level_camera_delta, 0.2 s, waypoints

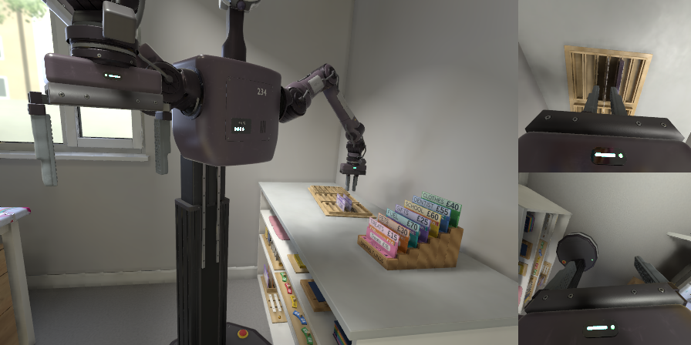R -177 63 308, 0 100 0, -73 0 -68, 110. L 460 293 1203, 0 100 0, -100 0 2, 20. Base. Camera 1198, 1 19 98, 100 -4 0

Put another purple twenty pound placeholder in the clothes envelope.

R501500500 L493514518500501500500 B500500500
